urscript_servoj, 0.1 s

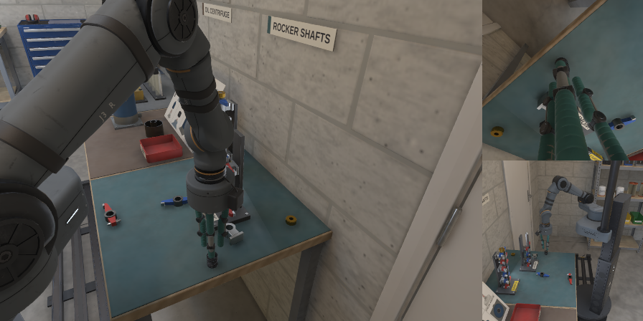R joints 28 -92 53 106 -6 24 115, 361 256 69, 0 0 -100, -84 -54 0, 30. Torso joints 869. Base. Camera 428 -250 608, -1 86 -51, 100 3 3
servoj([0.4853, -1.5976, 0.9208, 1.8522, -0.1045, 0.4262, 2.0028])
rq_move(196)
set_torso([0.869])
set_base([0.000, 0.000, 0.0000])

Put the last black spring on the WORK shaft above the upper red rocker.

servoj([0.4825, -1.5984, 0.9415, 1.8436, -0.0998, 0.4126, 2.0087])
rq_move(176)
set_base([0.000, 0.000, -0.0001])
